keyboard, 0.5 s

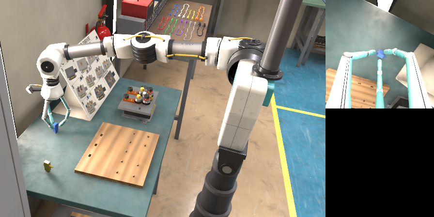R -349 868 1052, 0 100 0, 33 0 94, 29, tips 0 -21 199, 18 10 199, -18 10 199. Camera 918, 7 57 82, 99 -12 0

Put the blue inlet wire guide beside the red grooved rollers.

> x13 thumb 0 7 0 index -7 -3 0 middle 5 -4 0
